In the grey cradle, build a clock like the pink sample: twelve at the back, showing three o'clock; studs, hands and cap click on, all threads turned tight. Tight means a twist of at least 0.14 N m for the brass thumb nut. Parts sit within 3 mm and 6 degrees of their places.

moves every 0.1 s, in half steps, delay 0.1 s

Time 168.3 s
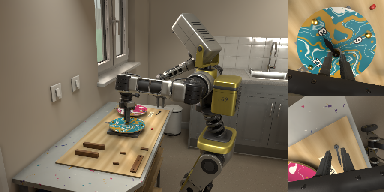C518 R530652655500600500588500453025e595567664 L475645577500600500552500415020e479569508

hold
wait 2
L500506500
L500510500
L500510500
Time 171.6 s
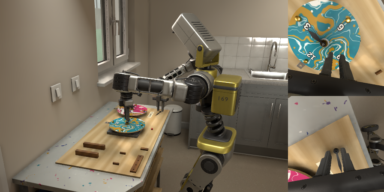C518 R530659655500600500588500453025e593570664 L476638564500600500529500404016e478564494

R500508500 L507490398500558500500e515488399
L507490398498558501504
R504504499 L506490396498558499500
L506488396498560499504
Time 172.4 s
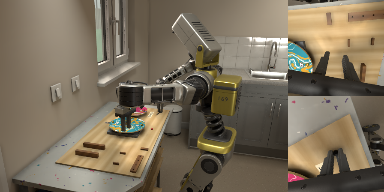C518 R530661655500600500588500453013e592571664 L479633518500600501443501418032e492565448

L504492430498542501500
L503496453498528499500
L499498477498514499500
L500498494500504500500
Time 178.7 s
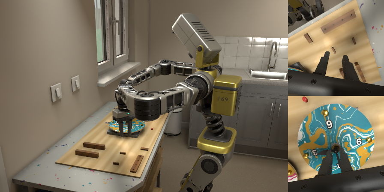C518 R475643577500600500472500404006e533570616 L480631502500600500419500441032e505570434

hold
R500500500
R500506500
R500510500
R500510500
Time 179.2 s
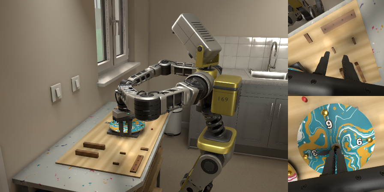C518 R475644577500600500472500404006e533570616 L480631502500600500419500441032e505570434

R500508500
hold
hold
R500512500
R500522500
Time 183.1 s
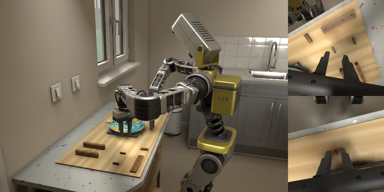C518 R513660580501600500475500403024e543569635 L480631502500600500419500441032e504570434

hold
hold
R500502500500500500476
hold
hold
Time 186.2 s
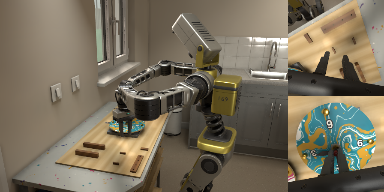C518 R475645577500600500475500403011e533570615 L480631502500600500419500441032e504570434

R500502500500500500510
R500502500500500500508
hold
hold
hold
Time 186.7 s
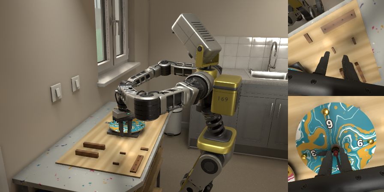C518 R475645577500600500475500403019e533571615 L480631502500600500419500441032e504570434

hold
R500490500
R500480500
R500478500
R502482499
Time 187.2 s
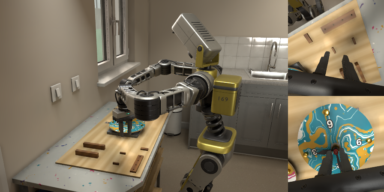C518 R475642577500600500475500403019e533569616 L480631502500600500419500441032e504570434

R500488500
hold
hold
R500500500500498500481
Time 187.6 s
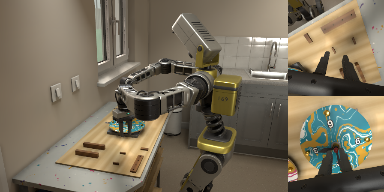C518 R475640577500600500475500403019e533568616 L480631502500600500419500441032e504570434

hold
hold
hold
R500502500
R500506500
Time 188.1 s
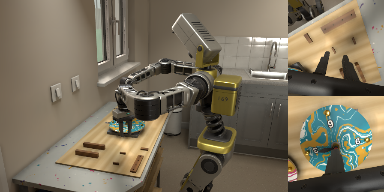C518 R475640577500600500476500403000e533568616 L480631502500600500419500441032e504570434

R500510500
R500510500
R500508500
hold
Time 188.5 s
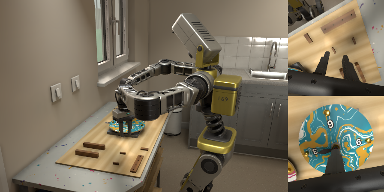C518 R475642577500600500476500403000e533569616 L480631502500600500419500441032e504570434

hold
R500512500
R500522500
R500532500
R502538499
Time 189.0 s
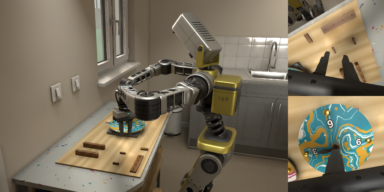C518 R475642577500600500476500403000e533569616 L480631501500600500419500441032e504570434

R502538499
hold
R502538499499500498500
hold
R502536499
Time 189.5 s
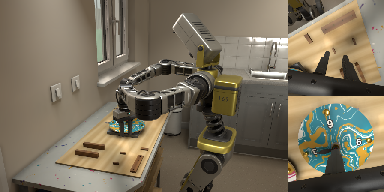C518 R475642577499600500476500403000e533569616 L480631501500600500419500441032e504570434

R502524499
R502510499
R500498500
R499488498
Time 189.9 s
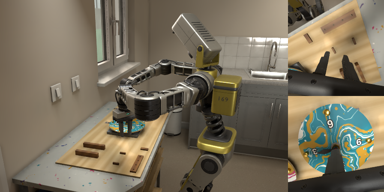C518 R475642577500600500476500403000e533569616 L480631501500600500419500441032e504570434

R499486498
hold
hold
hold
R512486513500518500514
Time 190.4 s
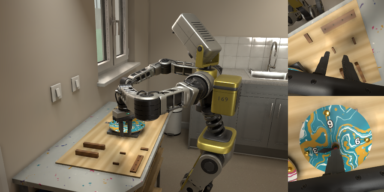C518 R475640577500600500476500403000e533568616 L480631502500600500419500441032e504570434

R527470525500538500536
R536456537500552500500
R542450544500562500523
R546446547499568498500e540446550
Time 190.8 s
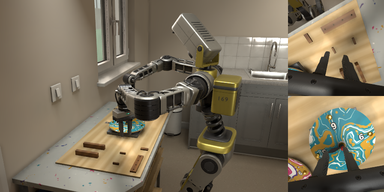C518 R480635582500600500453500412036e537563623 L480631502500600500419500441032e504570434

R547446546499568498521
R547448544501566498500
R544450543501564498510
R534460536500552500500
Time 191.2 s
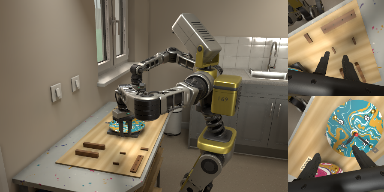C518 R490623592500600500416500446080e546551634 L480631502500600500419500441032e505570434

R524472524500536500500
R512486511499518498500
hold
hold
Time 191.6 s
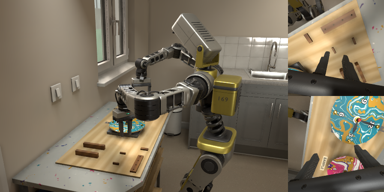C518 R496616598500600500404500472090e553546639 L480631502500600500419500441032e505570434

hold
R500500500
hold
hold
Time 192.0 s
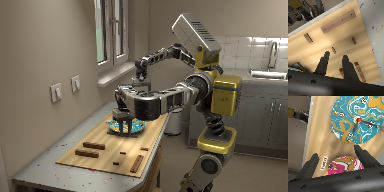C518 R496616598500600500404500472090e553546639 L480631502500600500419500441032e505570434

hold
hold
hold
hold
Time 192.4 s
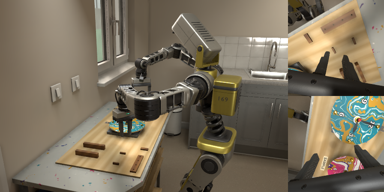C518 R496616598500600500404500472090e553546639 L480631502500600500419500441032e504570434

done
